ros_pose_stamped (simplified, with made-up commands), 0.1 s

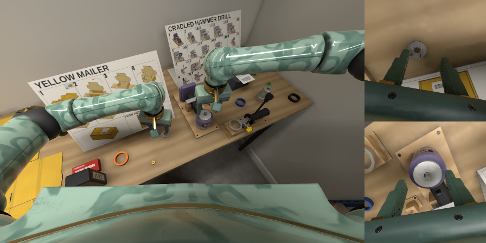R 422 -105 127, 1 0 -100, -15 99 0, 61. L 373 91 57, -1 0 -100, 10 99 0, 49. Base. Camera 116 0 555, 51 -1 -86, -1 -100 0
right_pose: {position: {x: 0.4219, y: -0.1048, z: 0.1272}, orientation: {x: -0.076, y: 0.997, z: 0.000, w: 0.003}}
right_gripper: {position: 0.0611}
left_pose: {position: {x: 0.3735, y: 0.0912, z: 0.0569}, orientation: {x: -0.052, y: -0.999, z: 0.002, w: 0.004}}
left_gripper: {position: 0.0492}
base: {forward: 0.0000, left: 0.0000, turn_left: 0.000}

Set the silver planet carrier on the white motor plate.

right_pose: {position: {x: 0.3981, y: -0.1275, z: 0.1587}, orientation: {x: -0.076, y: 0.997, z: 0.000, w: 0.001}}
left_pose: {position: {x: 0.3798, y: 0.0802, z: 0.0564}, orientation: {x: -0.052, y: -0.999, z: 0.001, w: 0.003}}
base: {forward: -0.0001, left: 0.0001, turn_left: 0.000}
